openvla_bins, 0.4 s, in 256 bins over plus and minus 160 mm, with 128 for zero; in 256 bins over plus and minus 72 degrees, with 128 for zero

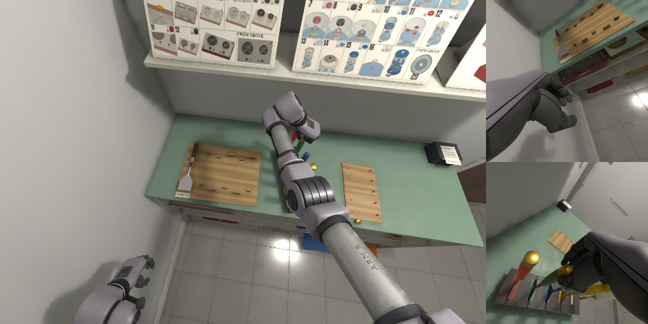R 259 -103 796, 1 44 90, 99 9 -5, 19, tips 14 30 125, 22 63 126, 5 63 125, -12 43 56, -28 40 51. L -339 399 672, 3 62 79, 7 78 -62, 26, tips 15 -26 124, 22 -68 126, 5 -68 126, -11 -40 66, -27 -38 59. Base. Camera 993, 0 -44 -90

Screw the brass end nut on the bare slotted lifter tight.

128 127 126 128 118 106 65 128 125 128 128 131 128 128 131 128 128 128 128 128 128 128 128 128 128 128 128 128 71 128 128 128 128 128 128 128 128 128 128 128 128 128 128 128 128 128 128
